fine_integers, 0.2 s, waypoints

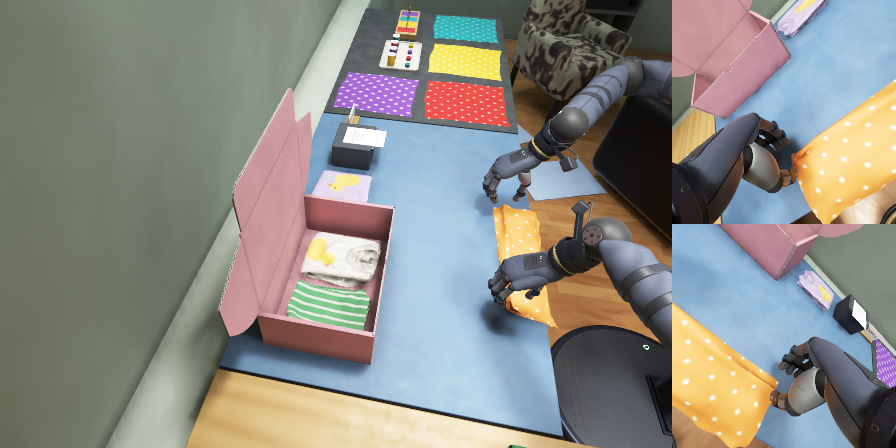R 547 -179 861, -14 0 -99, 99 7 -14, 34, tips 15 22 124, 21 71 125, 4 71 125, -12 71 122, -28 74 109. L 546 106 860, -14 1 -99, -99 8 14, 35, tips 15 -22 124, 21 -71 125, 4 -72 125, -12 -72 122, -28 -74 109. Base. Camera 812 648 1588, 14 -66 -73, -98 -19 -1
54675,-17944,86101,-20708,-22252,1492,3384,1509,2246,12439,2073,7133,12544,401,7125,12512,-1231,7145,12208,-2789,7397,10939,54640,10636,86035,20670,-22319,-1528,3459,1495,-2195,12415,2113,-7146,12535,398,-7163,12539,-1230,-7193,12166,-2769,-7390,10884,0,0,0

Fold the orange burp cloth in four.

53009,-17254,87101,-20845,-22398,1217,5969,1509,946,12439,2074,8380,12545,401,8425,12512,-1232,8405,12160,-2739,8545,10941,54834,9655,86535,19213,-23893,-1336,5056,1495,-1395,12415,2113,-7946,12535,398,-7963,12539,-1230,-7993,12166,-2770,-8150,10886,39,-1,-4
